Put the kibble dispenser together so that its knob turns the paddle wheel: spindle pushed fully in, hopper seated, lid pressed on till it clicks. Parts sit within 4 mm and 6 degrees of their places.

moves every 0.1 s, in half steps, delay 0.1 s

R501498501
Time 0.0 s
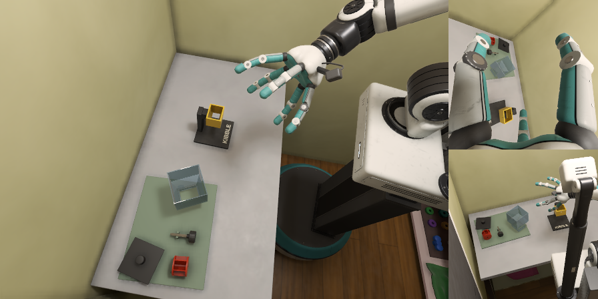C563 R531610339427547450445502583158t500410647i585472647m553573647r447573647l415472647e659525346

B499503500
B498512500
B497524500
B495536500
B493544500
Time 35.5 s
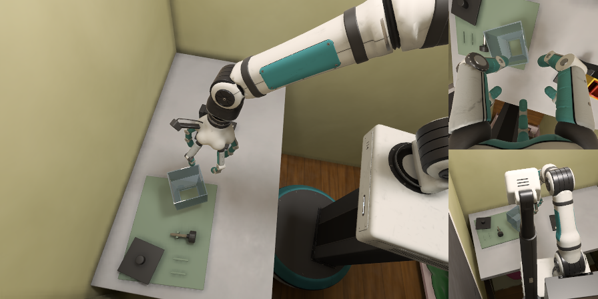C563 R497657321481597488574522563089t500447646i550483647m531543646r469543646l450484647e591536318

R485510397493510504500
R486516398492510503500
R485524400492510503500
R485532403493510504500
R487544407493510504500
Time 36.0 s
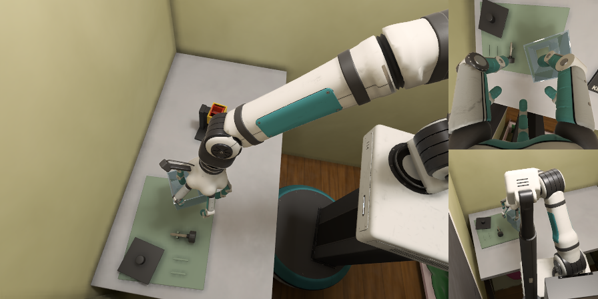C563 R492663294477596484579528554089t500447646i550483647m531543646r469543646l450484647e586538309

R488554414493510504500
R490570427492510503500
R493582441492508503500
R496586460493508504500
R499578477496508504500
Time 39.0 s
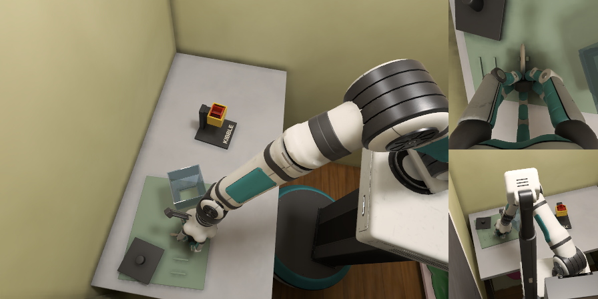C563 R488707278471594480584535542027t500481646i518494646m516520647r489516646l476491648e562563300

Rt500510494i486505491m487484490r509488491l519508489
Rr508490493
R503494503t500508496
R503486503
R504474501t500507496
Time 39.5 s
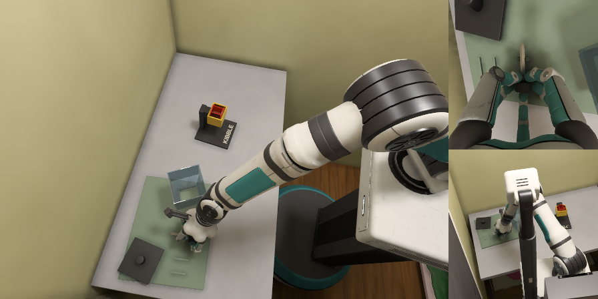C563 R488706278471594480584535542024t500482644i517494645m515519646r490515645l477491647e562562300

R515466495500498500500m487485490
R534462491501496499500
R558454494503496497500
R578446503506496497500
R590444522506496497500
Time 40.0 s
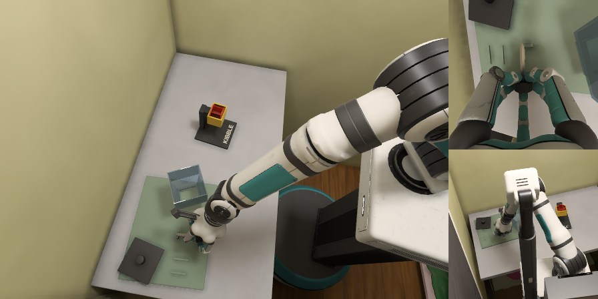C563 R499695277473594482583533545024t500482644i517494645m515519646r490515645l477491647e572551300

R591448540504498496500
R586454558504500496500
R582458567506502494500
R578464577506504494500
R573468583504506496500
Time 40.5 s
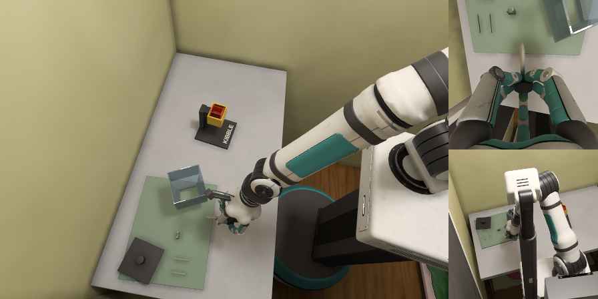C563 R521683292476596486584528546024t500482644i517494645m515519646r490515645l477491647e589536307

R567472589506506497500i488506493m486485490r507490494
R563476593506508497500
R559480598506508497500
R553482601506510497500
R548484604506512497500
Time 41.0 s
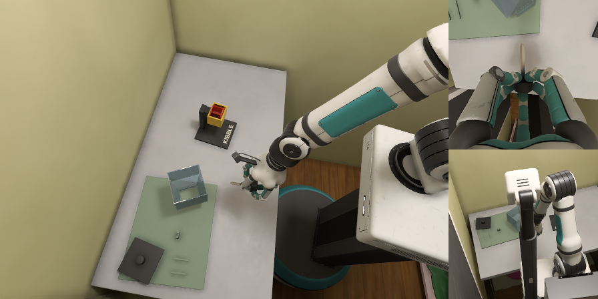C563 R537677316477597491588524541024t500482644i517494645m515520646r489515645l477491647e604529316

R542488607506512497500
R536492610506512497500
R528494613506514497500
R515500614507512496500
R503506616507512496500
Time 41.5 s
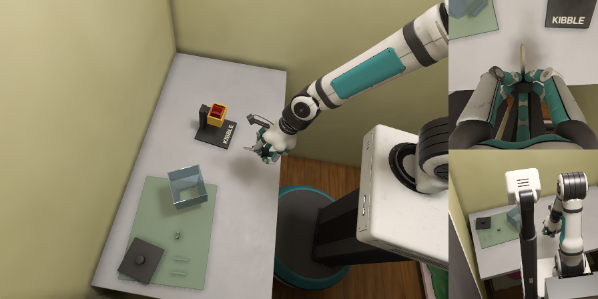C563 R545675345479598498592521532024t500482644i517494645m515520646r489515645l477491647e609528324

R487512612506510497500
R471518605507506498500
R454524592507502498500t500506497m486485489l518509489
R445526572
R453520546504500498500
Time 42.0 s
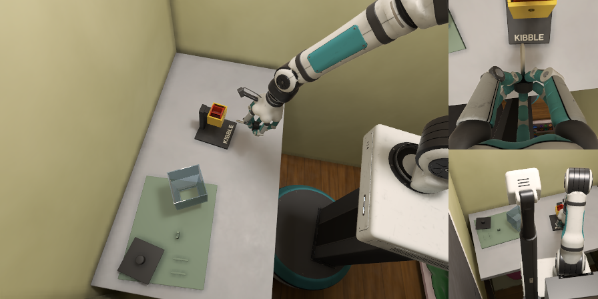C563 R536680370481598503594518529024t500482644i517494645m515520646r489515645l477491647e598535336

R468510522
R485502507
hold
R501498501501500501500
R503498500
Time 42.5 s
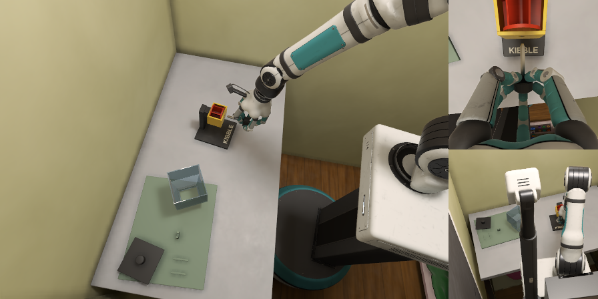C563 R532682373481598504594517529024t500482644i517494645m515520646r489515645l477491646e594538338

hold
hold
hold
R500498500503500500500
R497498500506500500500
R494500500508500497500
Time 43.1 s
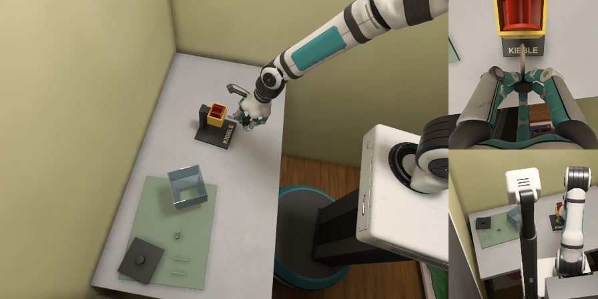C563 R532682373481598506594516529024t500482644i517494645m515520646r489515645l477491646e594538337

R492500500513500495500
R490498502511500497500
R490498502507500498500
R492498503
R492498503
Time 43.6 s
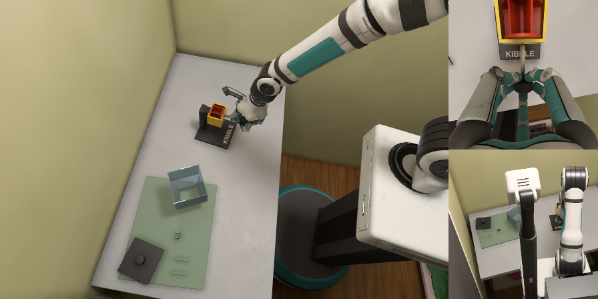C563 R529682373484598514595511530024t500482644i517494645m515520646r489515645l477491646e591539336

R496498504
hold
Ri489506493m485485488l519510489
hold
hold
R500500503
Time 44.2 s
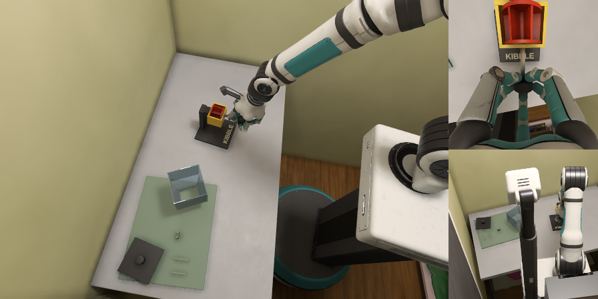C563 R528682374484598514595511530024t500482644i517494645m515520646r489515645l477492647e591539336

R499502504499500501500
R496500504
R493498504
R489498503
R489496503
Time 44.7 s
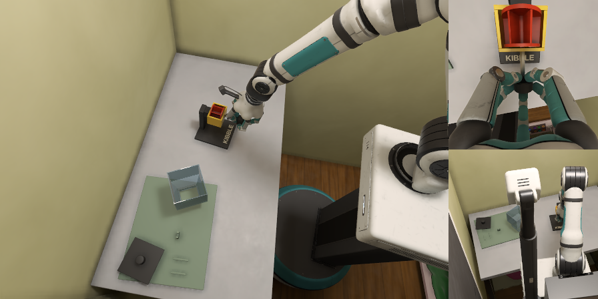C563 R526683374484598513595512530024t500483644i517495645m515520646r489515645l477492647e590540337

hold
hold
hold
R494498503
R490498504
R486498506500500500500i490505495l519510489
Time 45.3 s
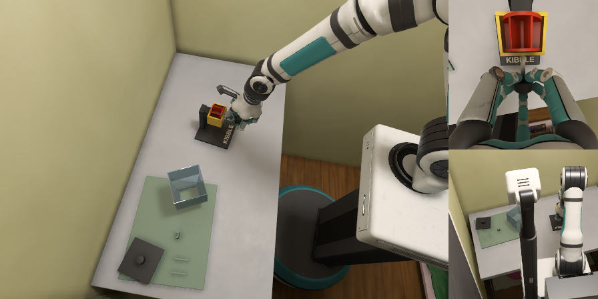C563 R525683375484598513595512530024t500483644i517495645m515520646r489515645l477492647e589540337

R486498506
R492498503500500500500
hold
hold
R499496501t500504498i492504496m489487492r506492495l515508492
Rt500501500i497501499m496496498r502497499l505503498
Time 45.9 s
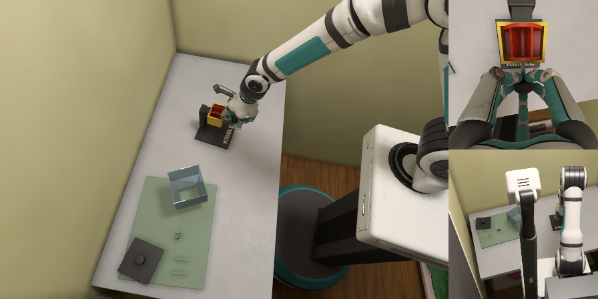C563 R522683375484598513595511530024t500483644i517495645m515520646r489515645l477492647e588541337

R499498501t500499500i501500500m500501500r500501500l499500500
hold
R503494500499500504500t500499500i501500500m500500499r500500499
R507490498497500509500t500499500i501499500m500500499r500500499l500500499
R510488498499498513500t500497500i503499500m502502499r499501499l498499499
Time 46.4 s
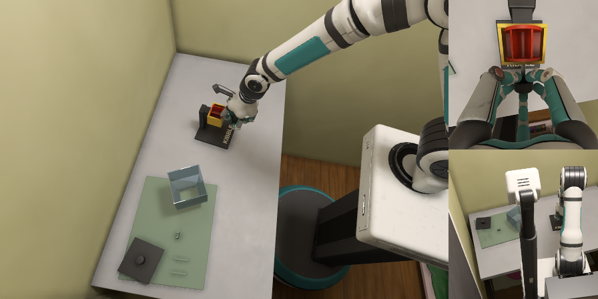C563 R522682375482598512594513530029t500481644i518495645m516522646r488517646l475491647e589540337

R513488498499498513500t500492501i509497500m504505500r495507500l494498499
R513488498499498513500t500487501i512496501m506508500r493510501l491497500
R510488498499498513500t500485501i514495501m507509500r492511501l489497500
R510490498499498513500t500486501i514495501m507509500r492511501l489497500
R508490500499498510500t500487501i513495501m507509501r492510501l489497501
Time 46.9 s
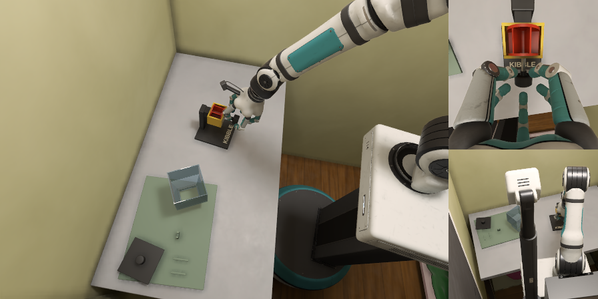C563 R524679375471595511592524532054t500466646i532490646m522531646r480527646l465488646e594537337

Rt500489501i511496501m506508501r493509501l491497501
R503498500500500503500i507498500m503505500
R503498500m501502500l498499500
Rm499500500
R501498501m499499500
